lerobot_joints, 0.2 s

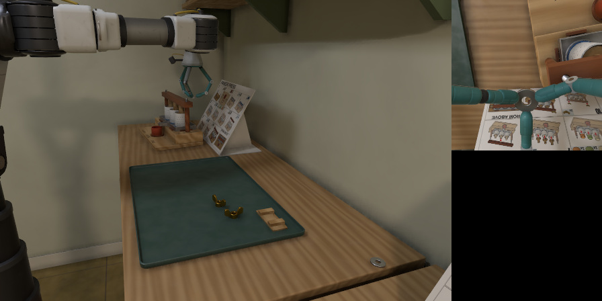R joints 91 69 -85 89 90 -96 40, 560 -526 205, -1 0 -100, 94 -33 -1, 22, tips 0 -17 166, 16 9 167, -15 8 167. Torso joints 432. Base. Camera -724 -548 426, 94 -8 -32, -9 -100 1
{"j1.pos": 90.9, "j2.pos": 68.5, "j3.pos": -84.9, "j4.pos": 88.7, "j5.pos": 89.9, "j6.pos": -95.8, "j7.pos": 39.6, "grip.pos": 13, "thumb_x.pos": 0.0, "thumb_y.pos": -17.1, "thumb_z.pos": 165.8, "index_x.pos": 16.0, "index_y.pos": 8.5, "index_z.pos": 167.1, "middle_x.pos": -15.0, "middle_y.pos": 8.2, "middle_z.pos": 167.4, "t1.pos": 432.5, "forward.pos": 0.0, "left.pos": 0.0, "turn_left.pos": 0.0}

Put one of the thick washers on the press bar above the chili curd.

{"j1.pos": 92.5, "j2.pos": 61.2, "j3.pos": -86.7, "j4.pos": 81.2, "j5.pos": 89.7, "j6.pos": -94.7, "j7.pos": 38.8, "grip.pos": 4, "thumb_x.pos": 0.0, "thumb_y.pos": -14.3, "thumb_z.pos": 164.2, "index_x.pos": 12.2, "index_y.pos": 5.5, "index_z.pos": 164.4, "middle_x.pos": -11.2, "middle_y.pos": 6.6, "middle_z.pos": 165.6, "t1.pos": 430.2, "forward.pos": 0.0, "left.pos": -0.1, "turn_left.pos": 0.0}
